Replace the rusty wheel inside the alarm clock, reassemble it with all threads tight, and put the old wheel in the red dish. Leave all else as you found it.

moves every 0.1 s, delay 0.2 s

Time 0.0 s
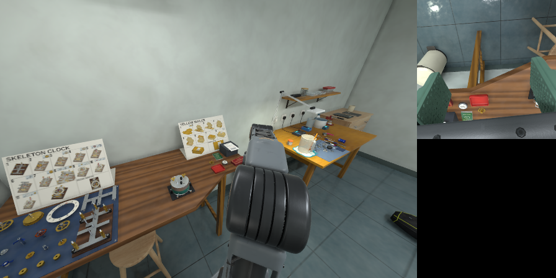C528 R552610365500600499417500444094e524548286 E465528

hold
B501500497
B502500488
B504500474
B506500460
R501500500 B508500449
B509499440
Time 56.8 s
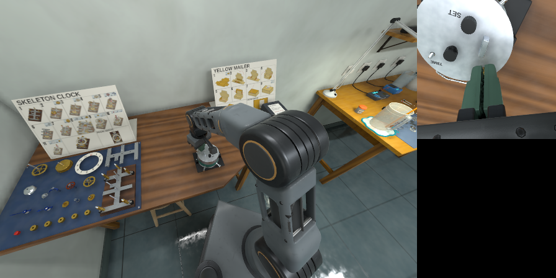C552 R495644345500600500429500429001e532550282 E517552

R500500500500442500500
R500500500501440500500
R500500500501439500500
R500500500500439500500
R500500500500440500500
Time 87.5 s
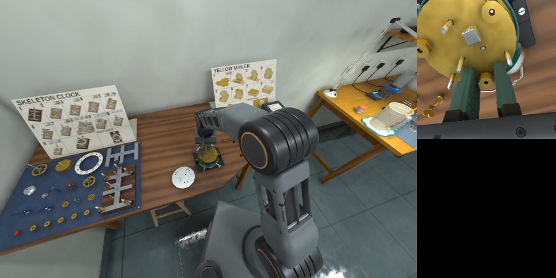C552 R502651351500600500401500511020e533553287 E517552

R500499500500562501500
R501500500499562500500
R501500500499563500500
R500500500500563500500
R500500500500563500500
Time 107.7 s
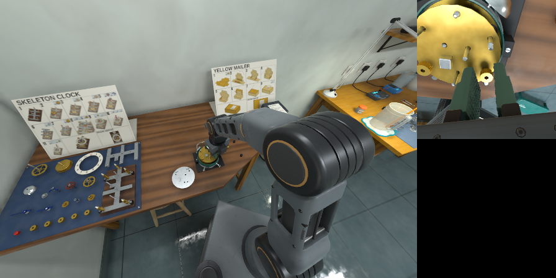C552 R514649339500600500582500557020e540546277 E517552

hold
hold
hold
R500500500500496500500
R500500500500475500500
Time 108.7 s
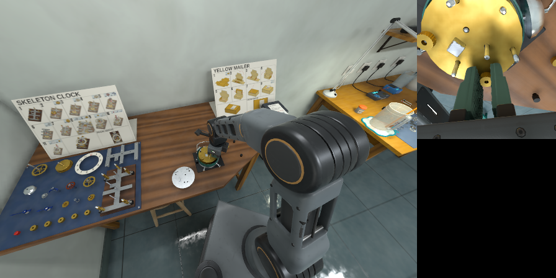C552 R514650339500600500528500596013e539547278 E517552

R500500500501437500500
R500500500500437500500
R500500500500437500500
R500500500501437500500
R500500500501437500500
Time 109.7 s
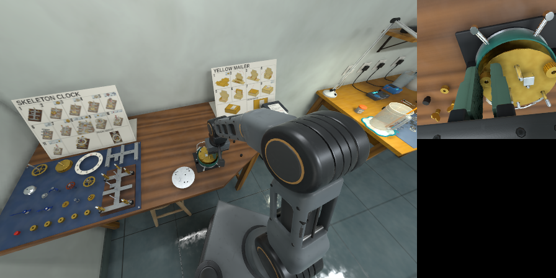C552 R514650339500600500404500472013e539547278 E517552

R500500500500437499500
R500500500501437500500
R500500500501437500500
R500500500501438500500
R500500500501438499500
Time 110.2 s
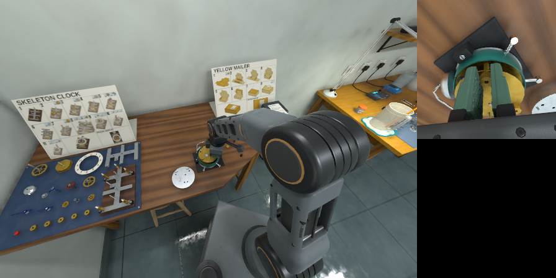C552 R514650339499600500495500400013e539547278 E517552

R500500500501437500500
R500500500501437500500
R500500500500437500500
R500500500501437500500
R500500500501442500510
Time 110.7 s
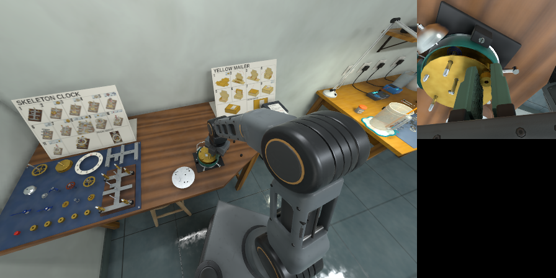C552 R514650339500600500582500443013e540547278 E517552

R500500500500463500507
R500500500500485500500
hold
R500500500500504500500
R500500500500525500500
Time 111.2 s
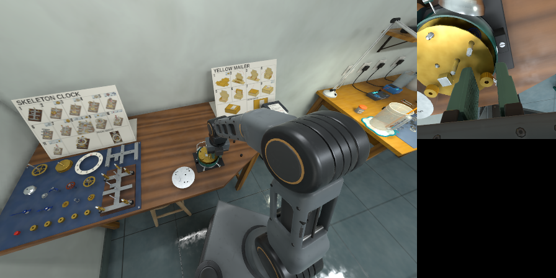C552 R514650339500600500598500518023e540547278 E517552

R500500500500548500500
R501500500500560500500
R501500500499563500500
R500500500499563500500
R500500500500563500500
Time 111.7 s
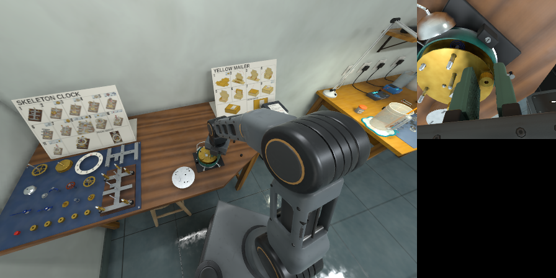C552 R514650339500600500588500452020e540546278 E517552

R500500500500563500500
R500500500500563500500
R500500500500562500500
R500500500500562500500
R500500500499563501500
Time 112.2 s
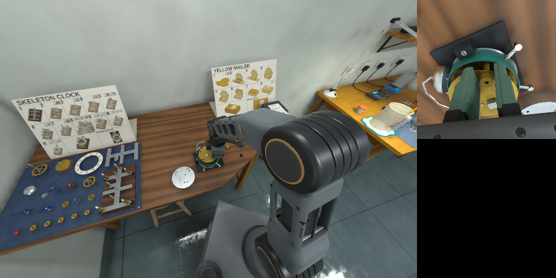C552 R514650339500600500494500400020e539547278 E517552

R500500500499563501500
R500500500500563500500
R500500500500563500500
R500500500500562500500
R500500500499562501500
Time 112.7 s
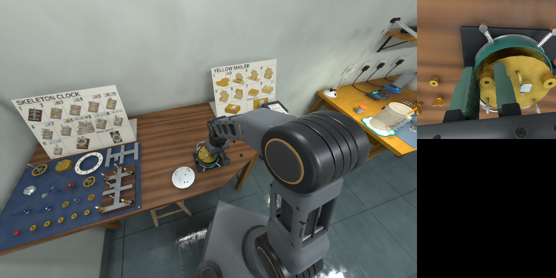C552 R514650339500600500412500452020e539547278 E517552

R500500500500563501500
R500500500500563500500
R500499500499562500500
R500499500499563500500
R501500500500563500500
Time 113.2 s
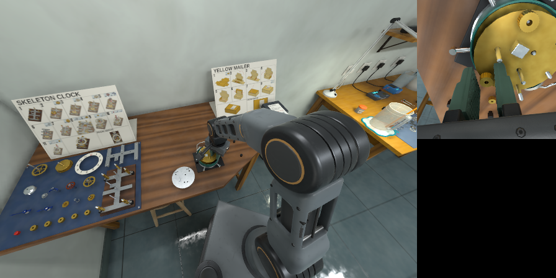C552 R514651339500600500426500567020e539547278 E517552

R500500500500563500500
R500500500500563500500
R500500500500562500500
R500500500500562500500
R500500500500559501500
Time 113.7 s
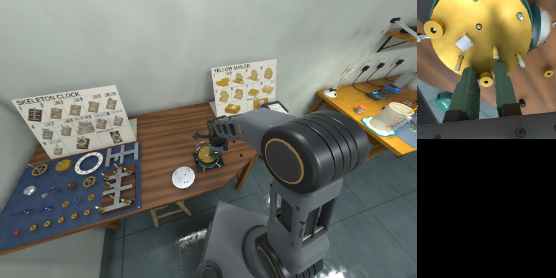C552 R514650339500600500529500596020e539547278 E517552

R500500500500538501500
R500500500500515500500
hold
hold
R500500500500499500480
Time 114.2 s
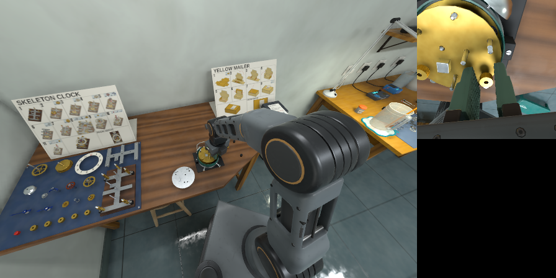C552 R514650339500600500582500557020e540547278 E517552

hold
hold
hold
hold
hold
R501500500500496500500
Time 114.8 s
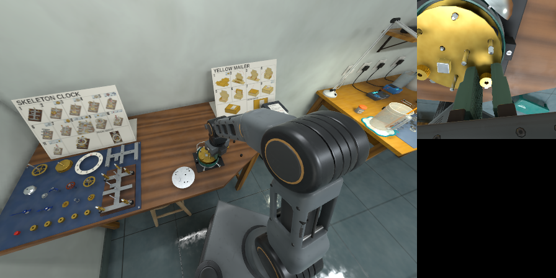C552 R514650339500600500582500557014e539547278 E517552

R501500500500475500500
R501500500500453500500
R501500500500440500500
R501500500500437500500
R501500500501437500500
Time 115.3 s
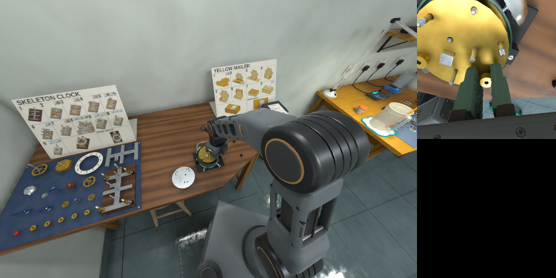C552 R514650339500600500558500581013e540547278 E517552

R501500500501437500500
R501500500501437499500
R501500500501437499500
R501500501501437500500
R501500501500438500500
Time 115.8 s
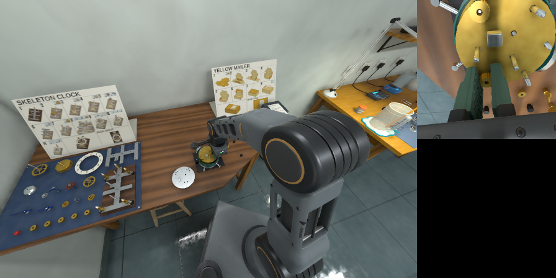C552 R514650339500600500452500588013e540547278 E517552

R501500501501438500500
R500500501501437500500
R500500501501437500500
R500500501501437499500
R500500501501437500500
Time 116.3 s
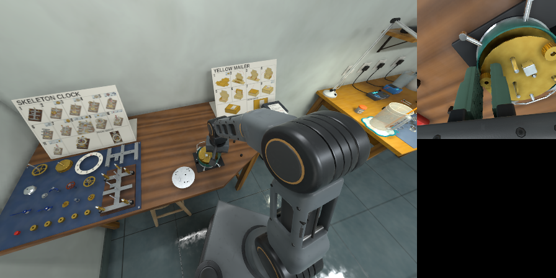C552 R514650339500600500400500494013e540547278 E517552

R500500501501437500500
R500500501501438500500
R500500501501438500500
R500500501501437499500
R500500500501437499500
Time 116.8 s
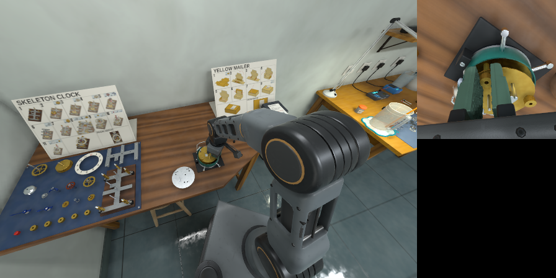C552 R514650339500600500452500412013e540547278 E517552

R500500500501437500500
R500500500500437500500
R500500500501438500500
R500500500501438500500
R500500500501437500500
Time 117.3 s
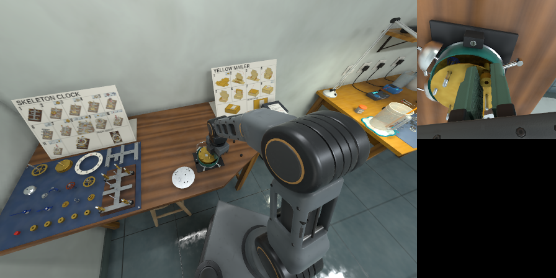C552 R514650339500600500559500419013e539547278 E517552

R500500500500441500510
R500500500500462500507
hold
hold
R500500500500504500500
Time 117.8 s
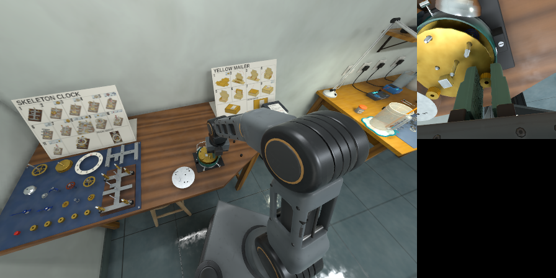C552 R514650339500600499599500516015e539547278 E517552

R500500500500525500500
R500500500500548500500
R500500500500560500500
R501500500500562500500
R500500500500563500500
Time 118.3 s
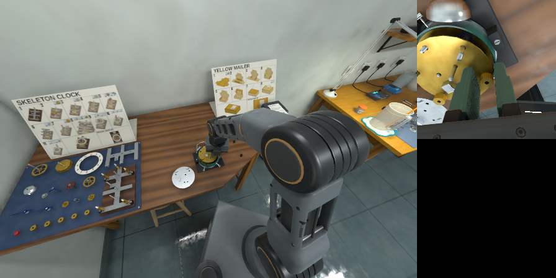C552 R514650339500600500599500484020e539547278 E517552

R500500500500563500500
R500500500500563501500
R500500500500563501500
R500500500499563500500
R500500500499562500500
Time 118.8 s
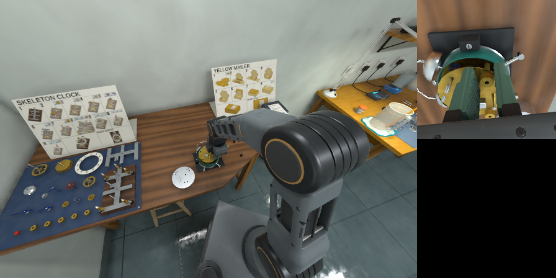C552 R514650339500600500528500404020e540546278 E517552

R500500500500562500500
R501500500500563500500
R500500500500563501500
R500500500500563501500
R500499500499563500500
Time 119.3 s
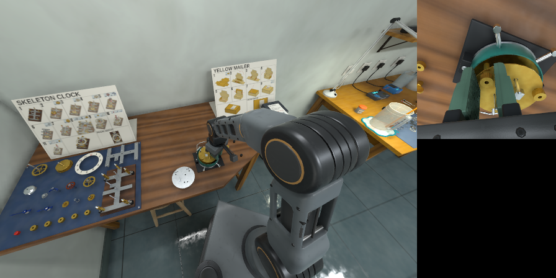C552 R514650339500600500426500433020e539547278 E517552

R500500500499563500500
R500500500500562500500
R500500500500558501500
R500500500500538501500
R500500500500515500500
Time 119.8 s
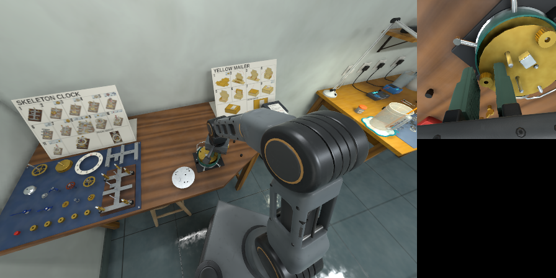C552 R514650339500600500408500539020e539547278 E517552

hold
hold
R501500500500500500480
hold
R500500500
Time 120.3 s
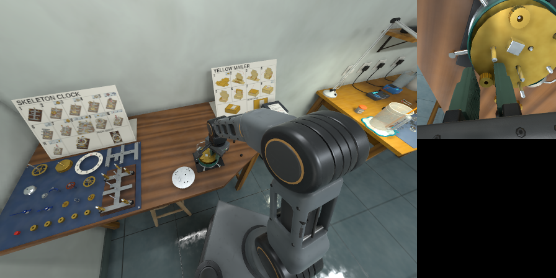C552 R514650339500600500426500567020e539547278 E517552

hold
hold
hold
R500500500500496500500
R500500500500475500500
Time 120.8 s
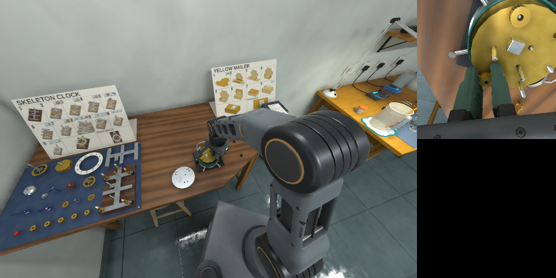C552 R514650339500600500426500567014e539547278 E517552

R500500500500452500500
R500500500500440500500
R500500500500438500500
R500500500500437500500
R500500500501437500500
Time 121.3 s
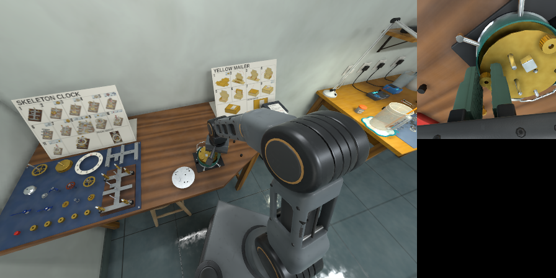C552 R514650339500600500400500506014e539547278 E517552

R500500500501437500500
R501500500501437500500
R501500500501437499500
R501500500501438499500
R501500500501438499500
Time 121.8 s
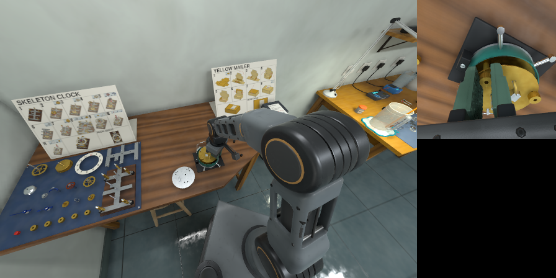C552 R514650339499600500452499412014e540547278 E517552

R501500500501437500500
R501500500501437500500
R501500501501437499500
R501500501501437499500
R501500501501437500500
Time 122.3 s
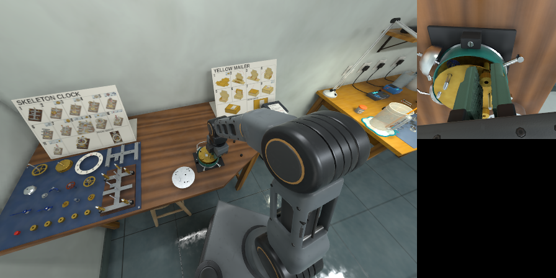C552 R514650339499600500558500419014e540547278 E517552

R500500501501438500500
R500500501501442500510
R500500501501462500506
R500500501500485500500
hold
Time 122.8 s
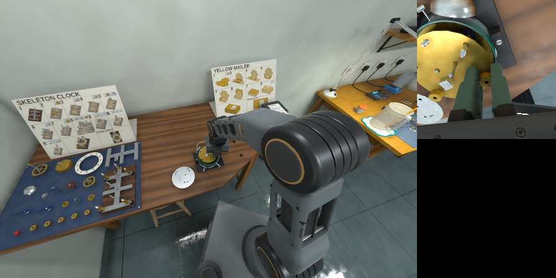C552 R514650339500600500599500512014e539547278 E517552

R500500500500504500500
R500500500501523500500
R500500500500544500500
R500500500500555500500
R500500500500558500500
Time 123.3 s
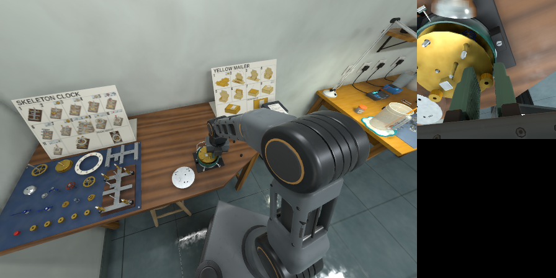C552 R514650339500600500600500496020e539547278 E517552

R500500500500558500500
R500500500499558501500
R500500500499558501500
R501500500500558500500
R501500500500557500500
